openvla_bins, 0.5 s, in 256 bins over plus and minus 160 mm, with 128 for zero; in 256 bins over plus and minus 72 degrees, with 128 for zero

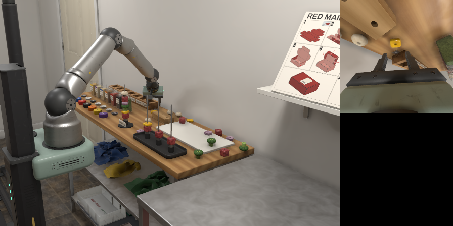R -91 -53 2068, 1 64 77, -100 -1 3, 52. Base. Camera 1532, 0 -95 -31

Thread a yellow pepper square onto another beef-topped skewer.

127 154 137 128 128 128 120 128 128 128
